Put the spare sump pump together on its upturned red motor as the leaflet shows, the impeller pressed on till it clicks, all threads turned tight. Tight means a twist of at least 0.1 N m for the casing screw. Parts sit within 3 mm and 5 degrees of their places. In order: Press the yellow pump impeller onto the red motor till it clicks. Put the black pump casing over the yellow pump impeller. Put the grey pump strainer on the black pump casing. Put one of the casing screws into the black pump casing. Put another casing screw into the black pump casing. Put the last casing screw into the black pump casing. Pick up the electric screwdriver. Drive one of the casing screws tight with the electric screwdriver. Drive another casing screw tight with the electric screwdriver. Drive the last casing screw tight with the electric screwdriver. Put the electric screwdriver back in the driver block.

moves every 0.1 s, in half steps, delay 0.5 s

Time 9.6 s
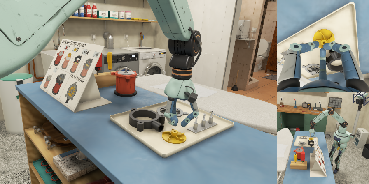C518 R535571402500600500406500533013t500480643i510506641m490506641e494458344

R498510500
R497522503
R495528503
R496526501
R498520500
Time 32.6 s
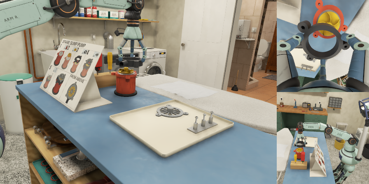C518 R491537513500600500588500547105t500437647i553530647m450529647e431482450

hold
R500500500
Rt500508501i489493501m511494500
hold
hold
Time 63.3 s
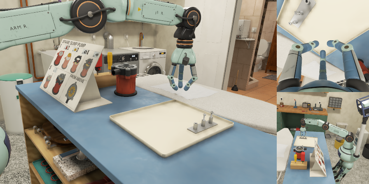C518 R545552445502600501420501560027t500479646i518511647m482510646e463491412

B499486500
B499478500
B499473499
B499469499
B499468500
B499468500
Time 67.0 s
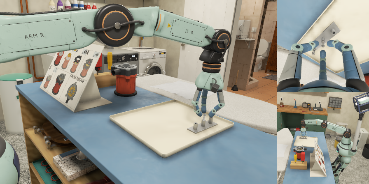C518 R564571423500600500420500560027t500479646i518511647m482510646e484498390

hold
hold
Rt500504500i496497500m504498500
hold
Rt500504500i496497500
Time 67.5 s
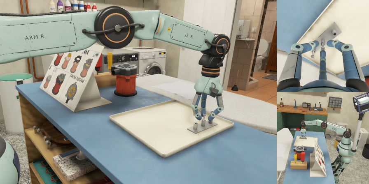C518 R564573423500600500420500560027t500479646i518511647m482510646e484499391

Rt500504500i495497500m504498500
Rt500504500i495498500m504498500
Rt500504500i495498500m504498500
Rt500504500i495497499m504497500
Rt500504500i495497499m504497500
Rt500504500i495497500m504497500
Rt500504500m504498500
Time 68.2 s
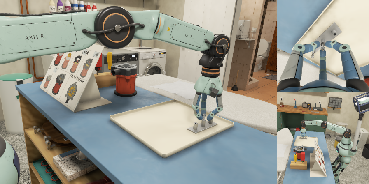C518 R564573423500600500420500560014t500485646i513507647m487508646e484499391

Rt500501500i501500500m505498500
Rt500502498i496498497m504498497
Rt500505496i492495494m508495494
Rt500505497m506496495
Rt500504498i494497497m504497497
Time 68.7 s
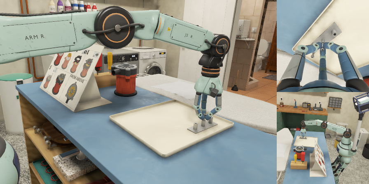C518 R564573423500600500420500560003t500490647i507504647m492505647e484499391

hold
hold
R500478500
R499454502500498503500
R489436512500496503500m505497497
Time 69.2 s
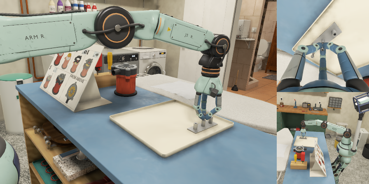C518 R564573423500600500420500560000t500491646i506503646m493504646e484499391

R474432525500494500500t500505498m506496497
R452430549500488500500i494496496
R432438569500484500500m506496496
R421446583500482500500m507496496
R416452587500480500500t500505497i493496496
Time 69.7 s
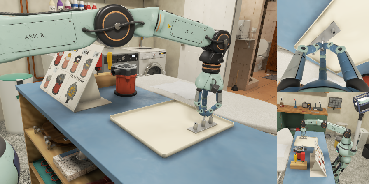C518 R564567423499600500420499559001t500490646i506504646m492504646e483497391

R413458588499478502500
R414458590499478502500
R414462590500478500500m507495496
R411464591502476501500
R411466591502476501500
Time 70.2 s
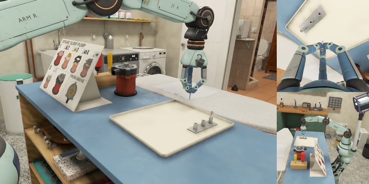C518 R545549443500600500412500547000t500491646i506503646m493504646e471474399

R414468590499476502500
R412470592499478502500
R414476590502480501500
R415480589502480501500
R420488582502482501500
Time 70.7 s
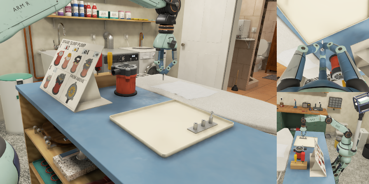C518 R524539465500600500404500528000t500491646i506503646m493504646e457466409

R433502570500488500500
R447514555500490500500
R468526533
R485528517502496501500
R495518506
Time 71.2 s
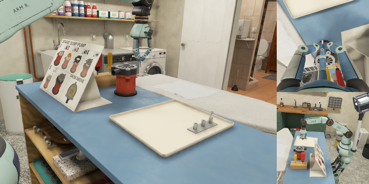C518 R500532490500600500400500508000t500491646i506503646m493504646e447471422

R499508502
hold
hold
hold
R500500500
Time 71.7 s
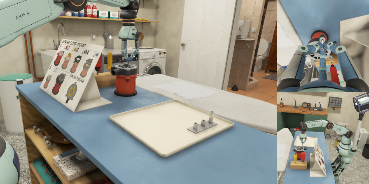C518 R490537501500600500400500501000t500491646i506503646m493504646e444476427

R499502502
R498504503
R499504502
R500506500
R500508500
R500510500
R500510500
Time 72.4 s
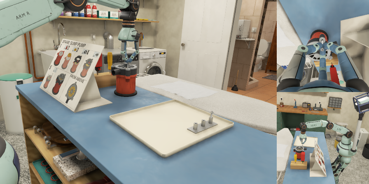C518 R490538501500600500400500501000t500491646i506503646m493504646e444476427

R500510500
R501510498
R501510498
R500510500i494495496
R500510500
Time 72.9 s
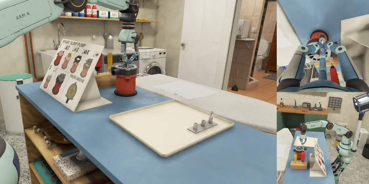C518 R489540501500600500400500501000t500491646i506503646m493504646e444476427

R500510500
R500510500
R500510500
R500508500
hold
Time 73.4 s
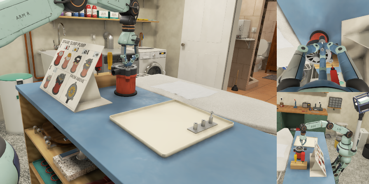C518 R490543501500600500400500501000t500490646i506503646m493504646e444476427

hold
hold
Rt500503499i497498498m503497498
Rt500501500i499500500m501500500
Rt500498500i502501500m498501500
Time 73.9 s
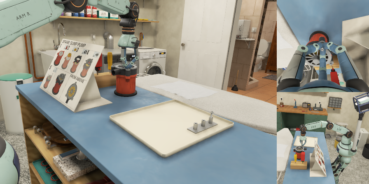C518 R490545501500600500400500501000t500490646i506503646m493504646e444476427

Rt500496500i504502500m496502500
Rt500489500i511506500m490506500
Rt500489500i511507500m490506500
Rt500494500m493505500
Ri504503500
Ri501501501
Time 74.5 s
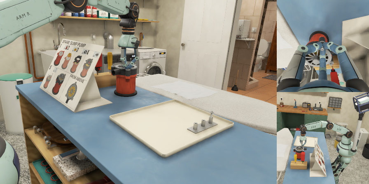C518 R490545501500600500400500501004t500489646i508504646m492504646e444476427

hold
hold
R504480498500502500500
R509460492
R529460474500504497500
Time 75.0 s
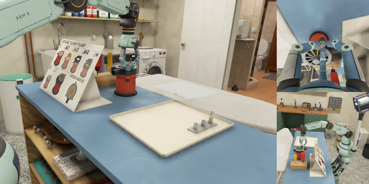C518 R490545501500600500400500501026t500479646i518510647m482511646e444476427

R552472456501508496500
R573486437502512497500
R585500426502516497500
R591510420504518495500
R595516418503520492500
R595520418504520491500
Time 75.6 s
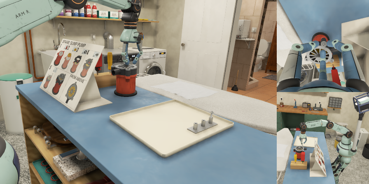C518 R498537494502600501400502506026t500479646i518510647m482511646e446472424

R595522418504522491500
R595522418506522492500
R594526420506522492500
R595528418506522492500
R594530420505522494500
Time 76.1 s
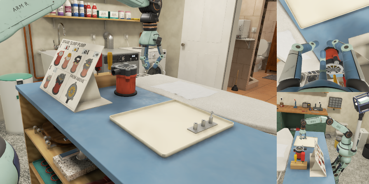C518 R521541474507600504403506522026t500479646i518510647m482511646e455466411

R595532418506522492500
R593536422506520492500
R583538427506516495500
R576542434506514495500
R564544447504512495500
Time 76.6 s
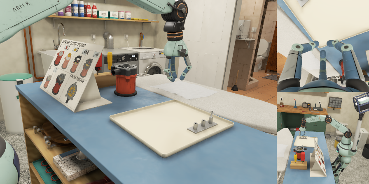C518 R547548452514599507410510542026t500479646i518510647m482511646e466469401

R547544460502510497500
R527542477502506497500
R512534491
R505520496
hold
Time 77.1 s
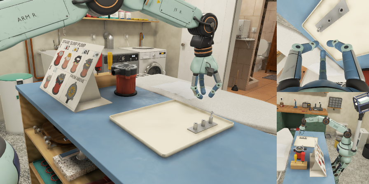C518 R569559433520598509418512556026t500479646i518510647m482511646e478482392

R500500500500502500500
hold
hold
R499512502
R499522502
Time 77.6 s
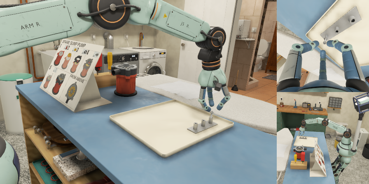C518 R573566429522597510420512559026t500479646i518510647m482511646e481487391

R500526500
R500524500
R500520500
R500516500
R500510500
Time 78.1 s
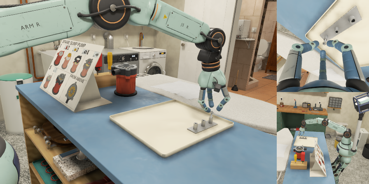C518 R573569429521597509420512559026t500479646i518510647m482511646e481488391

hold
hold
hold
Rt500504501i495497500m503498501
hold
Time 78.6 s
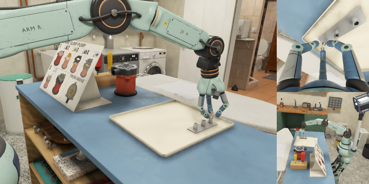C518 R573573429521597509420512559026t500479646i518510647m482511646e481490391

Rt500504500m504498500
Rt500506500i495497500m505497500
Rt500506500i495497500m505497500
Rt500505500i495497500m505497500
Rt500506500i495497500m505497500
Rt500506500i495497500m505497500
Ri495497500m505497500
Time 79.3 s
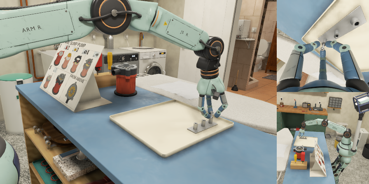C518 R573573429522597509420512559016t500484647i513507647m486508647e481490391

Rt500502499i497499498m503498498
Rt500505497i493496495m507496495
Rt500507495i490494493m510494493
hold
Ri491495495m508495495
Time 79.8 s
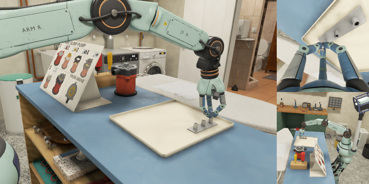C518 R573573429522597509420512559003t500492648i508504648m491505648e481490391

Rt500506497
hold
hold
R500478500
R499454502
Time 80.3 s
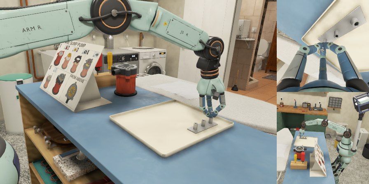C518 R573573429521597509420512559000t500492646i507504647m492505647e481490391

R493434510501496498500
R485426521500490500500
R470420545500484500500
R455422568501480498500t500506497i493497496m507495496
R444426583501476498500t500505498i494497497m505496497
R440432588501472498500
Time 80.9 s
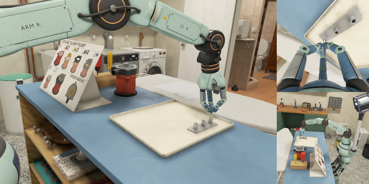C518 R572565430522597510420512558000t500492646i507503647m492505646e480485391

R441438591501472498500
R438438594501472498500m506496497
R436440594501472498500
R439444589501474498500
R447454578501478498500
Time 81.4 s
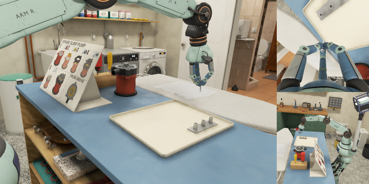C518 R558542451521597516409513539001t500492647i507504647m492505647e471474397

R455460568501482498500
R465468554500488500500
R474478538502494501500
R487490521502496501500t500505497i493496496m507495496
R496496505i494497496m506496496
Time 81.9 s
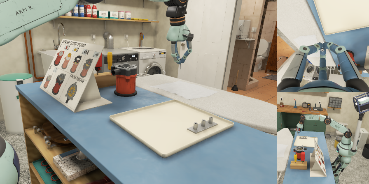C518 R544528474519596521403515518001t500492647i507504647m492505647e464472407

hold
Ri494497497
Rm506496497
B500503500
B500507500
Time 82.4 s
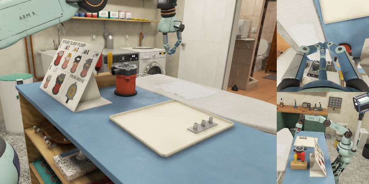C518 R538523483517596522402515511001t500492646i507504647m492505647e463477412

B500511500
B501516500
B501520500
B500524500
B500527500
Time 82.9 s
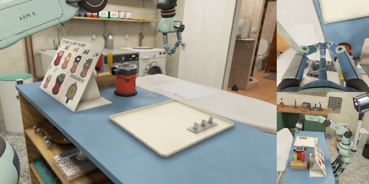C518 R537523484517596522402515511001t500492646i507504647m492505647e462477413

B501530500
B501533500
B501535500
B501536500
B501536500
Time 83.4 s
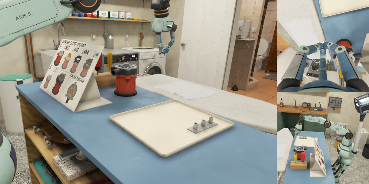C518 R529523492517596522402515511001t500492646i507504647m492505647e454477421

B501537500
B501536500
B501536500
B500534500
B500532500
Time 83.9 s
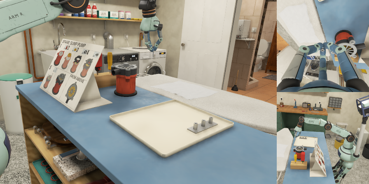C518 R517523507517596522402515511001t500492646i507504647m492505647e441477436

B501529500
B501526500
B501522500
B500518500
B500514500
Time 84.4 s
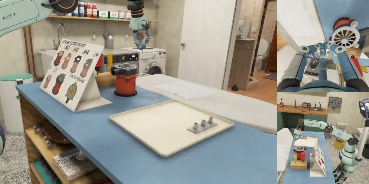C518 R504523521517596522402515511001t500492646i507504647m492505647e429477450

B500510500
hold
Rt500504498i493497496
hold
hold
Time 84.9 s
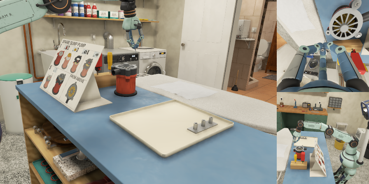C518 R496523530517596522402515511001t500492646i507504647m492505647e421477459

hold
hold
hold
hold
R501518498499500502500
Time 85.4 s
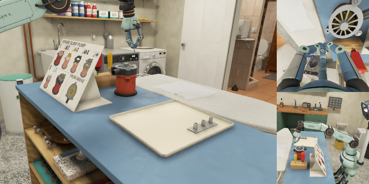C518 R496523530517596522402515512001t500492646i507504647m492505647e420477460

R504538498498500503500
R505552496498500503500
R505554496498500503500
R502546497498500503500
R504536498
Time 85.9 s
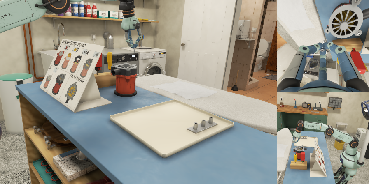C518 R496526530516596522402514511001t500492646i507504647m492505647e421477460

R503516500497500500500
R500506500
R499502502500500500500
R500500500
hold
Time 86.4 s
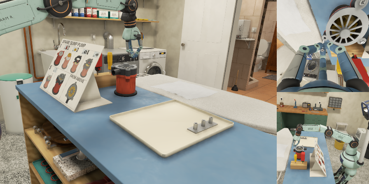C518 R497538529514597520401512511001t500492646i507504647m492505647e422481460

hold
hold
R498500499
R497502498
R497502498i494497497m507496496
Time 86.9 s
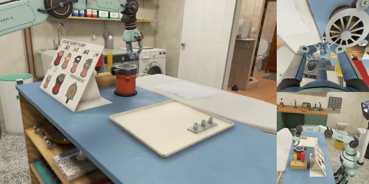C518 R497538529514597519401512511001t500492646i507504647m492505647e422482461

R498502499
R500504500
R500508500
R500508500
R502508501
R502508501
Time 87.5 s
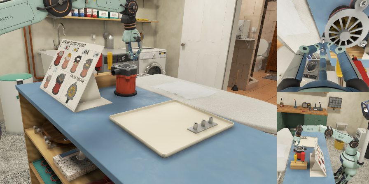C518 R496539529514597519401512511001t500492646i507504647m492505647e422480460

R502508501
R503506502
R503506502
R502508501
R502508501
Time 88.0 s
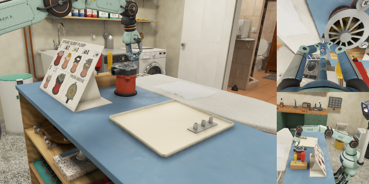C518 R497541529514597519401512511001t500492646i507504647m492505647e422480460

R502508501
R503508502
R502506501
hold
hold
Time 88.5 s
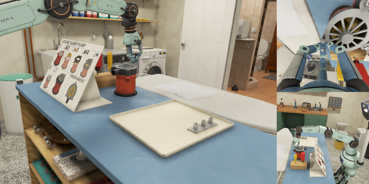C518 R497543530514597519401512511001t500492646i507504647m492505647e423482461

hold
R502500501t500502499i497498498m503498498
Rt500501500i499500500m501500500
Rt500498500i502501500m498501500
Rt500496500i504502500m496502500
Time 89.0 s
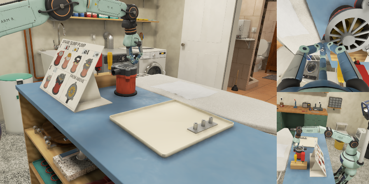C518 R497544530514597519401512511001t500492646i507504647m492505647e423483461

Rt500489499i510506499m491505499
Rt500488500i511507500m490506500
Rt500492500i508505500m493504500
hold
hold
